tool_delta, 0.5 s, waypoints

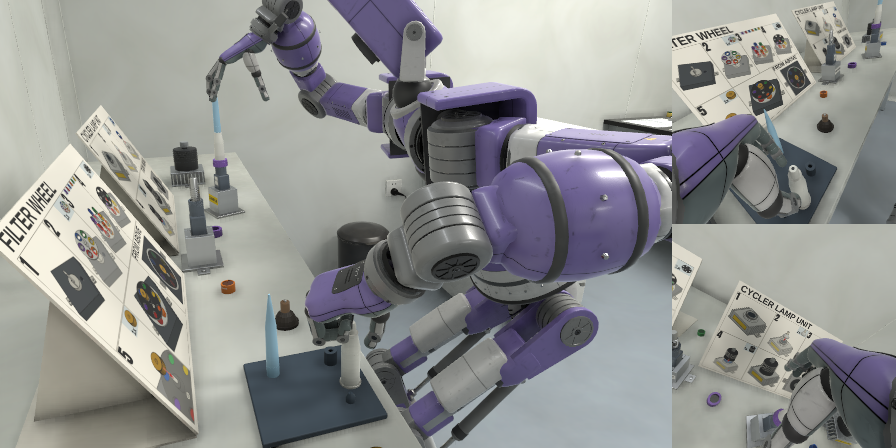R -219 119 1125, 0 100 0, -100 0 -9, 96, tips 15 -12 123, 21 106 124, 4 106 125, -13 107 122. L 16 336 500, 9 94 34, 97 0 -26, 23, tips 15 -21 124, 15 -73 125, 6 -44 74, -10 -40 66. Base. Camera 423, 0 36 93, 100 0 0

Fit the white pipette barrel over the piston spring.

L500500525500500500501t500500500i499500500m500500500r500500500 B500500500
